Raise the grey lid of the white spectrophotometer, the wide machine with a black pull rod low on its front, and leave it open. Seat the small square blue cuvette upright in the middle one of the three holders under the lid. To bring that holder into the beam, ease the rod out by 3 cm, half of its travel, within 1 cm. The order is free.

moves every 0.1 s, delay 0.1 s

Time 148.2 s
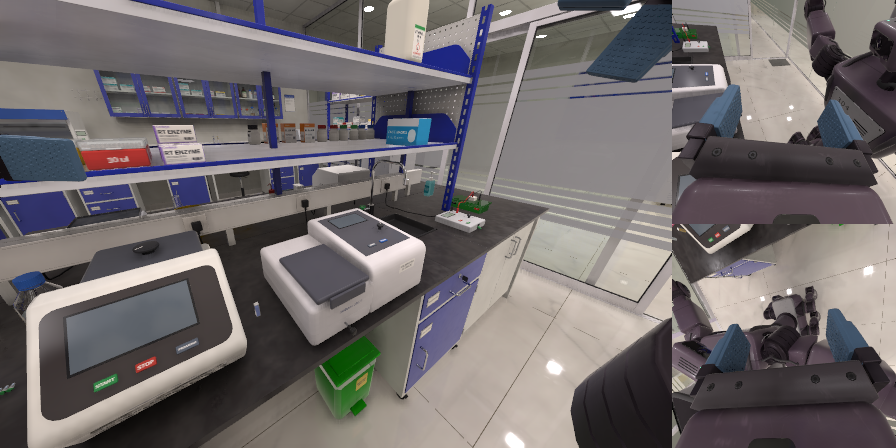C523 R552486305458590514582530549094e633506290 L442509291598507519519503402094e372568227

hold
R501496498e503494489 L501495498
R503488495501500501500e508481473 L502486496501500501500e504486497
R504479494502500501500e510469466 L503476495e508475494
R503474495e508462470 L503472496e511471493
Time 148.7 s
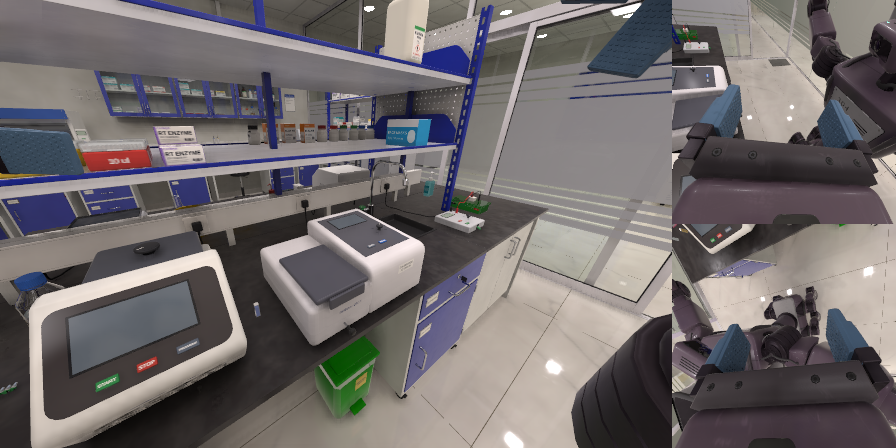C523 R552485306458589515581530550094e633505286 L441507292598508519519504402094e372568228

R500474500e505461478 L500475500500500500500e511473493
R497479505e503464484 L497482504e511477493
R496484505499500499500e503467487 L497487504499500499500e511481492
R497491504e503472487 L498493503e509487492
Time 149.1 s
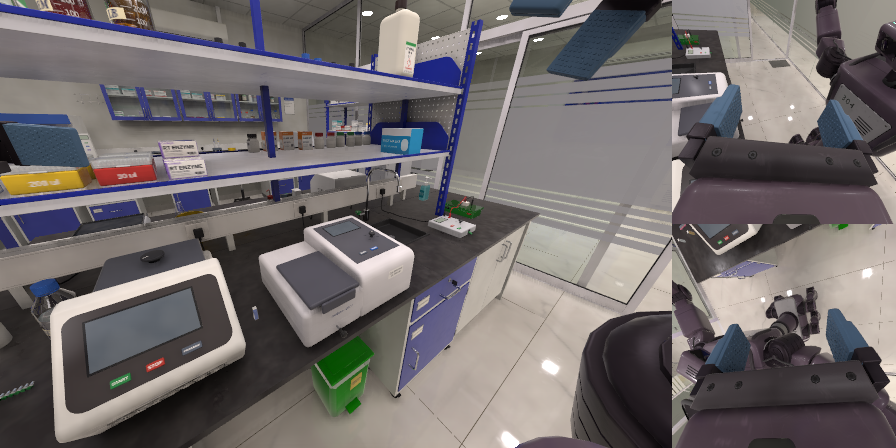C523 R547485313458589515581530550094e631499283 L437508299598508519519504402094e371567232

R497497503499500500500e501484490 L498500503499500499500
R498501503
hold
hold
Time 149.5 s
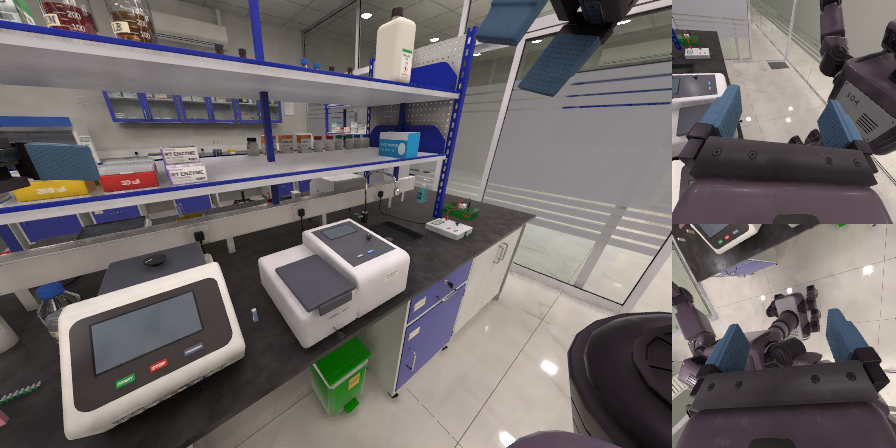C523 R544488316458590513582530549094e630495281 L434511302598507519519503402094e373568232

R502498497
R499501500
R496507504501499499500
R493514507501497498500
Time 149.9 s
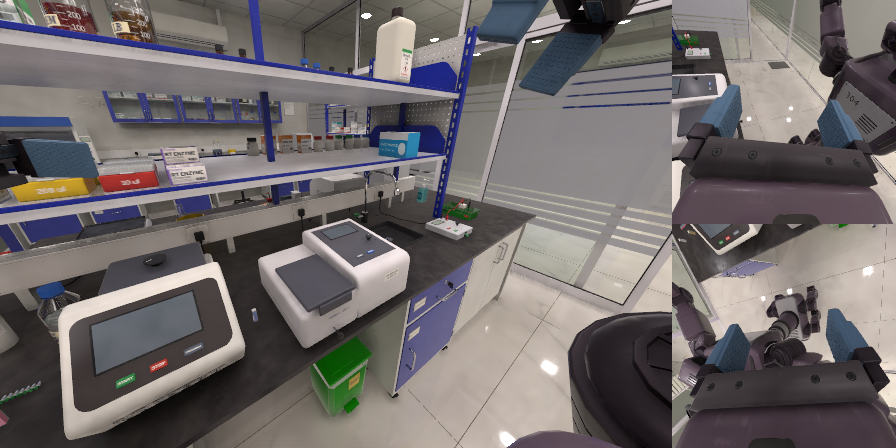C523 R544488316458590514581530549094e630495281 L434511302598507519519503402094e372568232

R491522510502496497500
R486532515503495497500
R482542521504494498500
R480547526504494500500
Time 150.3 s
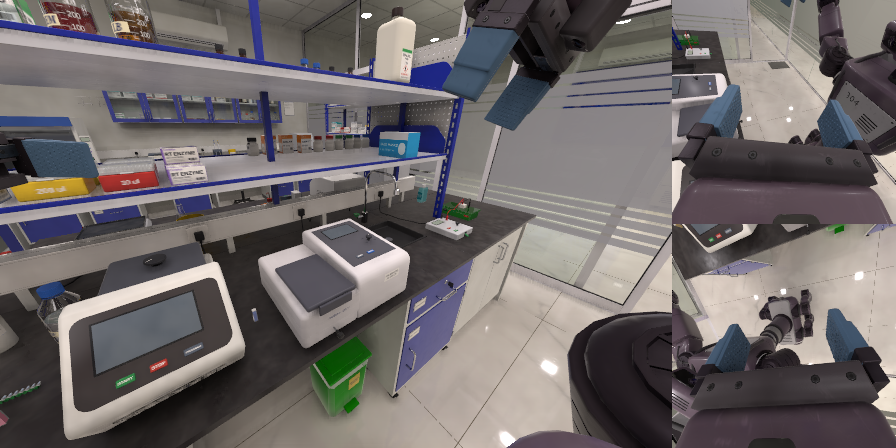C523 R538502323461591515578524557094e630496286 L434511302598507519519503402094e372568232

R481549528505494504500
R483550530505493507500
R485550531506493510500
R486550532506493513500
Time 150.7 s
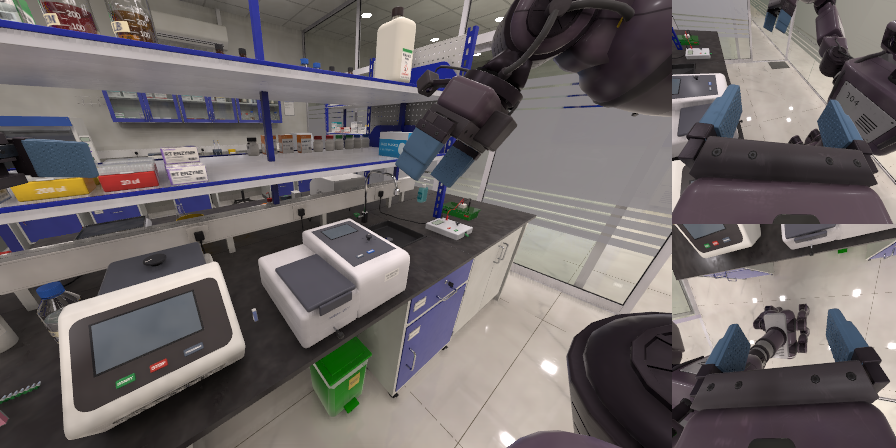C523 R531520333454587516571526565094e629497288 L434510302598507519519503402094e372568232

R487549533505493516500
R489549532505493517500
R490550532505494517500
R491551531505496517491
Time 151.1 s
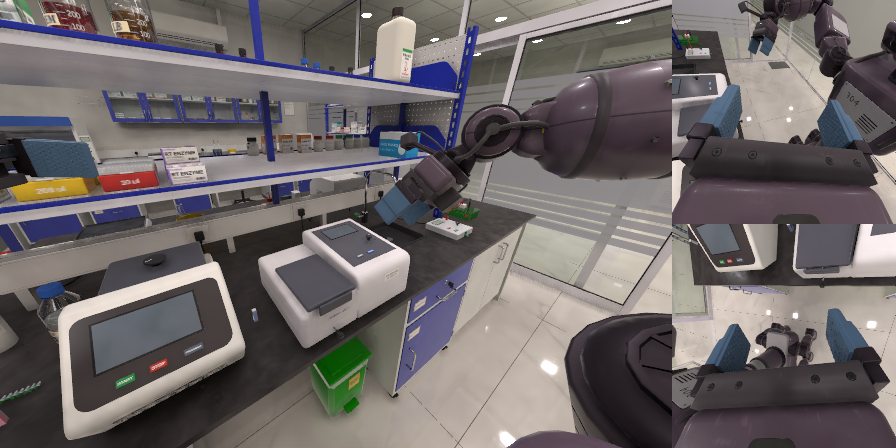C523 R525542347434573515557535574094e629499291 L434510302598507519519503402094e372568232

R492552529505499517500
R494549524504501513482
R495542518504503509500
R495537513504504506500
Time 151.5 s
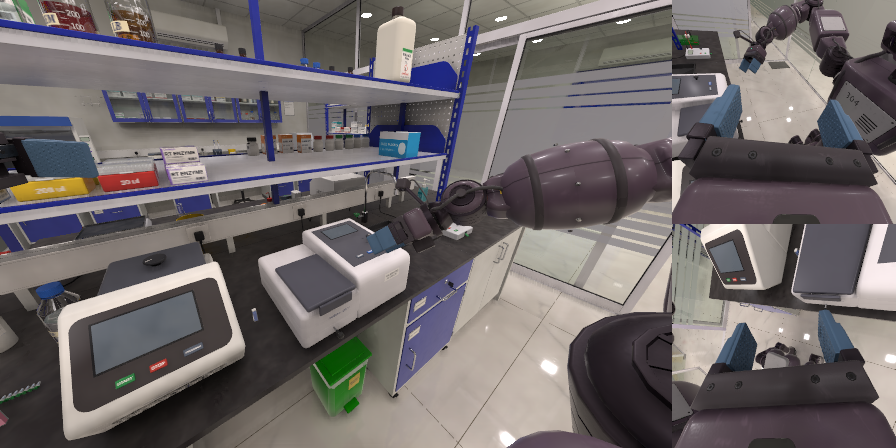C523 R521563357420557517547542578076e627505302 L434510302598507519519503402094e372568232

R495535510504505504491
R495535508504507501500
R494535506505508499491
R494532503505507498500
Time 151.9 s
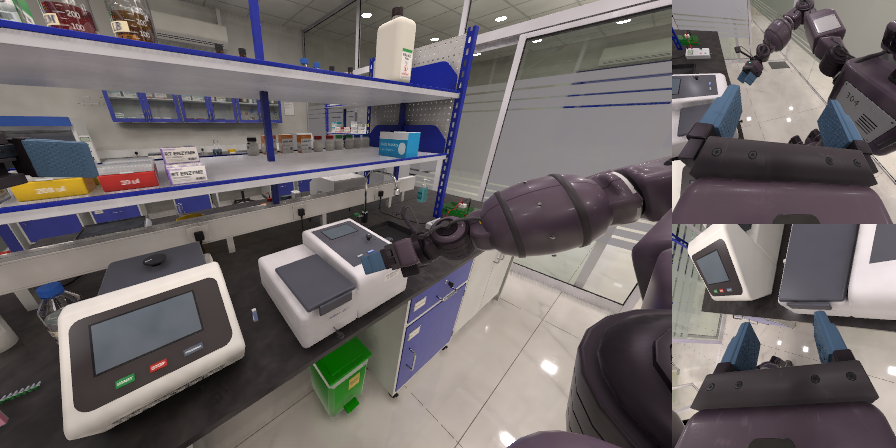C523 R518578361419552527551540576060e624510311 L434510302598507519519503402094e372568232

R495527501504507497500
R497525499503507495500
R497524498503507494500
R496524498504506494491
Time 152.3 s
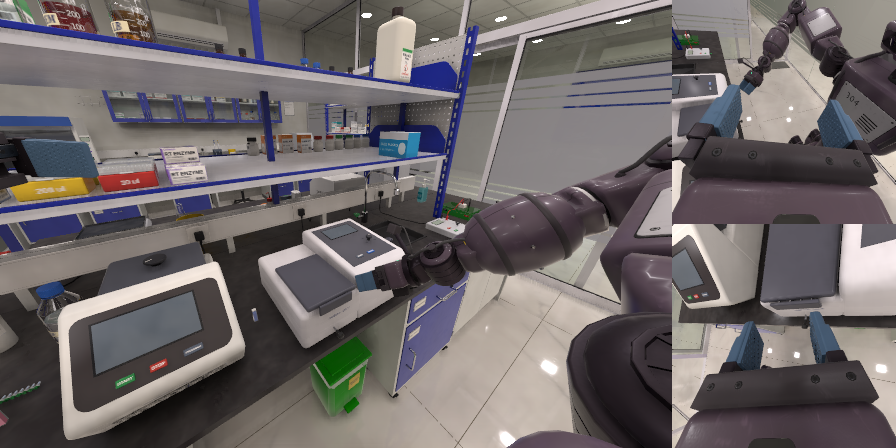C523 R516590361425554538560532573058e619512320 L434510302598507519519503402094e372568232

R494532497505509490500e478510528
R492541493506512485495
R491540491506511483500
R494536490504509483500
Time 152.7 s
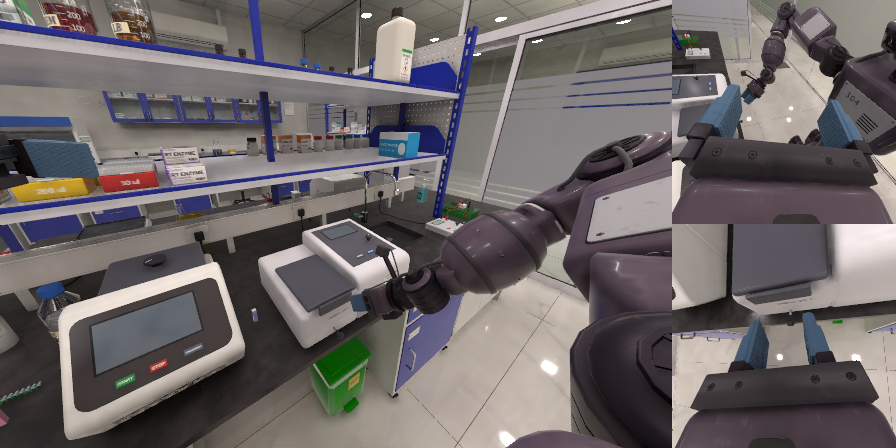C523 R513604359441561552574516566044e609517332 L434511302598507519519503402094e372568232

R496524493503507487500
R497515495502505491500
R498508498
R499503499500501499497
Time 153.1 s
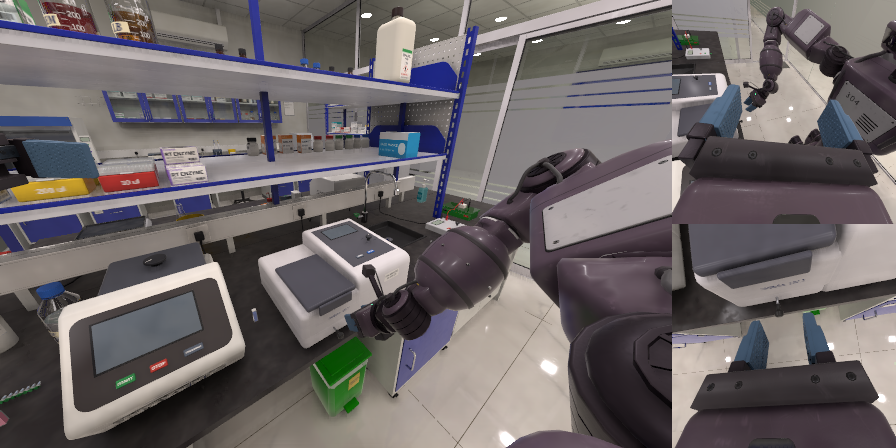C523 R511614356457567560581500559044e596524343 L434511302598507519519503402094e372568232

R500500500500500500497
R500499500500500500497
hold
hold
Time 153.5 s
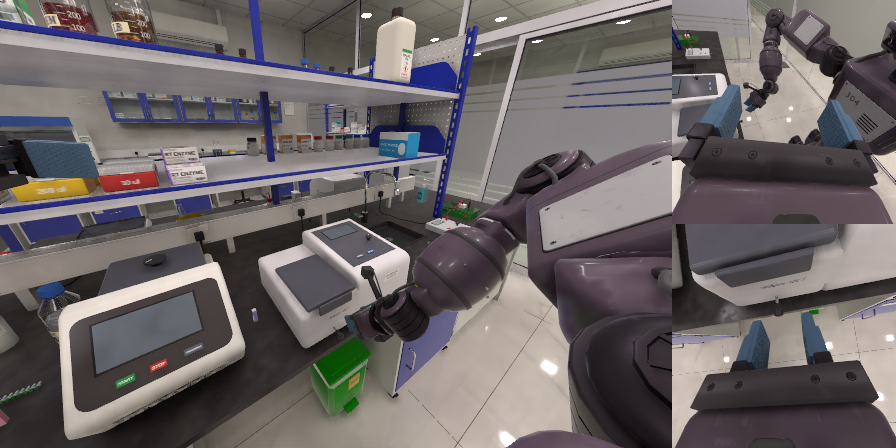C523 R511614356457568560581500558041e595525343 L434511302598507519519503402094e372568232

R500500500
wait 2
R497505501
R495510503
R491519507500499500500e482510511
